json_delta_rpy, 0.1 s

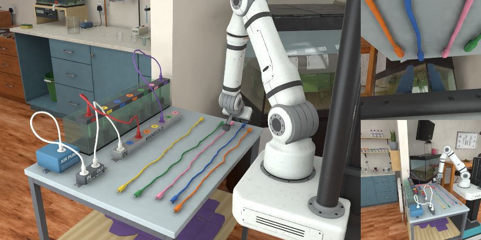R 382 -353 46, 1 -76 -65, 100 1 0, 25. Camera -60 984 671, 44 -79 -42, -87 -50 2

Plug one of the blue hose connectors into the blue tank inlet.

{"arm": {"position": {"x": 0.1, "y": -3.3, "z": -5.7}, "rotation": {"roll": -0.1, "pitch": 0.0, "yaw": -0.1}}}
